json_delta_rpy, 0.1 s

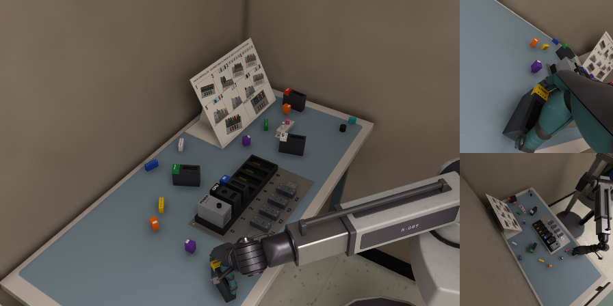R 642 216 64, 0 0 -100, 67 -74 0, 93, tips 15 -11 121, 21 106 118, 4 100 123, -12 99 119, -28 98 100. Base. Camera 459 930 1142, 18 -74 -65, -97 -24 1

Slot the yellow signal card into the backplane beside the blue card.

{"arm": {"thumb": {"thumb_x": 0.4, "thumb_y": 4.2, "thumb_z": 1.0}, "index": {"index_x": 0.0, "index_y": -2.1, "index_z": 0.4}}}
